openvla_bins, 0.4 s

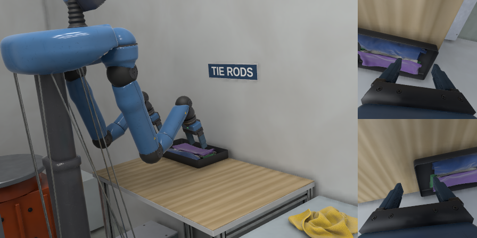R 92 119 2006, 31 84 44, -62 -17 77, 79. L -111 81 2267, 38 85 36, -60 -7 80, 79. Base. Camera 1544, -9 -97 -22

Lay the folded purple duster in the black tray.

101 139 75 132 132 113 246 91 137 89 141 128 120 246 128 128 128
